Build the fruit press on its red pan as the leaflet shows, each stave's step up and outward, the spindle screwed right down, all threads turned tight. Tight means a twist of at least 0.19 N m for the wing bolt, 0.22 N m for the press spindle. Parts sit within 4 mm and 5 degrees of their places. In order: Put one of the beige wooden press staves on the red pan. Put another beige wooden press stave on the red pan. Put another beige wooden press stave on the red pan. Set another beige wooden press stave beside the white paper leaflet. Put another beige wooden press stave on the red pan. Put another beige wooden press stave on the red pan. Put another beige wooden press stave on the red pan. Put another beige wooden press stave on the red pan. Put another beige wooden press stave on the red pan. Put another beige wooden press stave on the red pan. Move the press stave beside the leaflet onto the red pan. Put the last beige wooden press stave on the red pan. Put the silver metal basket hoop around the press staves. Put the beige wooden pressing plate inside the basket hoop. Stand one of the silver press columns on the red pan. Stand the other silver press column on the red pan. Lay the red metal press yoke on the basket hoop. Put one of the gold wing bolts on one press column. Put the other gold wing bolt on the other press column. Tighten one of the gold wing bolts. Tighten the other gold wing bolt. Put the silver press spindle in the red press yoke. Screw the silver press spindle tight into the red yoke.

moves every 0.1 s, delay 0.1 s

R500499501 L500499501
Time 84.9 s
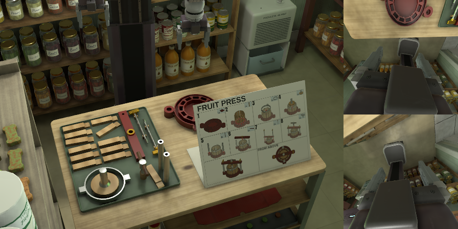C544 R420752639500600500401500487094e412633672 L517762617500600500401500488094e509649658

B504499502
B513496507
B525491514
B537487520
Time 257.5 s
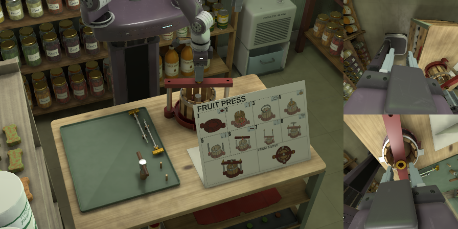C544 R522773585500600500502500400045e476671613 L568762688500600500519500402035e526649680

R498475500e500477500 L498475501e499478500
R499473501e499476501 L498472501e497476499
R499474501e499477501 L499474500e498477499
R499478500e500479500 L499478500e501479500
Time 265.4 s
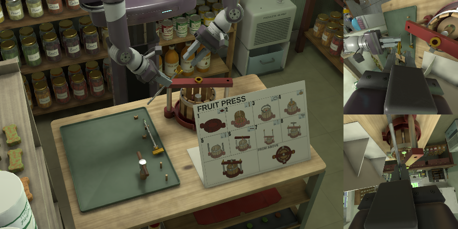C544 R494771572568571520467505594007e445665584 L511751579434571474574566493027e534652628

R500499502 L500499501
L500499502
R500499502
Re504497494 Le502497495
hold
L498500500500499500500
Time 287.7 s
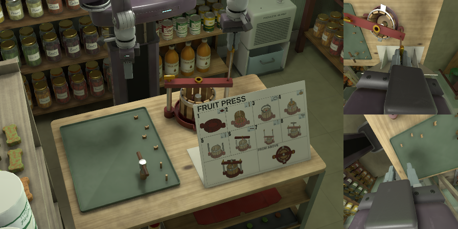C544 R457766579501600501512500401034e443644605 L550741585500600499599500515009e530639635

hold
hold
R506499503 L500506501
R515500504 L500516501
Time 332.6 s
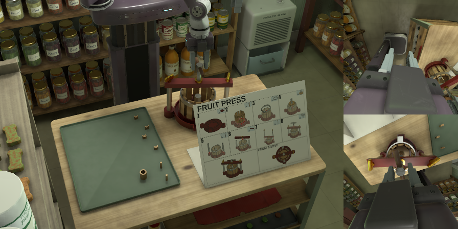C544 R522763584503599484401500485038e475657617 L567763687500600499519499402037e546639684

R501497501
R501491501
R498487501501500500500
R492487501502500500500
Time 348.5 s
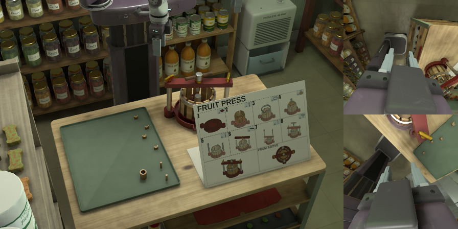C544 R485760608500600500475500403054e456642626 L567763687500600499519499402037e546639684

done
